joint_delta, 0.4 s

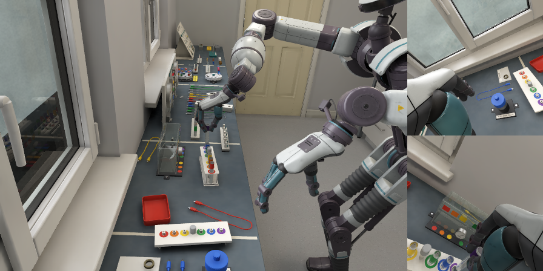R joints 122 21 -111 106 50 -71 95, 730 78 165, 5 -4 -100, 100 4 5, 4, tips 22 44 153, 34 68 154, 9 70 154. L joints 86 113 -64 118 75 -55 42, 490 674 308, 0 0 -100, -90 -44 0, 119, tips 22 14 152, 30 -130 154, 6 -130 154. Torso joints 473. Base. Camera 643 1279 777, 8 -88 -48, -99 -11 4

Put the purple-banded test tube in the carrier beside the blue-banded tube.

R484498496495482503507496t500511497i499496499m500494497 B500500500
